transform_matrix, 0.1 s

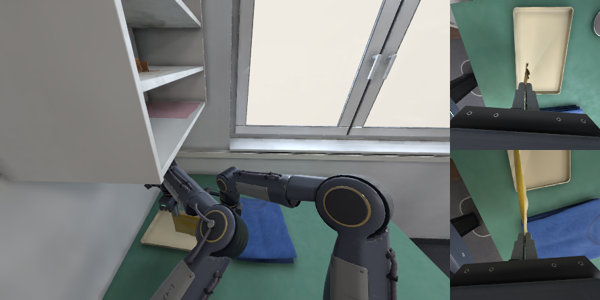R 463 -21 213, 0 0 -100, 97 -25 0, 2. L 520 200 212, 0 0 -100, 97 -25 0, 2. Base. Camera 65 1 770, 87 -1 -49, -1 -100 0
right matrix: 0.249 0.968 0.002 0.463 0.968 -0.249 -0.004 -0.021 -0.003 0.003 -1.000 0.213; gripper: 0.002
left matrix: 0.251 0.968 0.000 0.520 0.968 -0.251 -0.002 0.200 -0.002 0.000 -1.000 0.212; gripper: 0.002
base: 0.000 0.000 0.000

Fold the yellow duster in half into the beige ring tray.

right matrix: 0.249 0.969 0.003 0.462 0.969 -0.249 -0.003 -0.021 -0.002 0.003 -1.000 0.213; gripper: 0.003
left matrix: 0.251 0.968 0.000 0.519 0.968 -0.251 0.001 0.200 0.001 0.000 -1.000 0.212; gripper: 0.003
base: 0.000 0.041 0.042
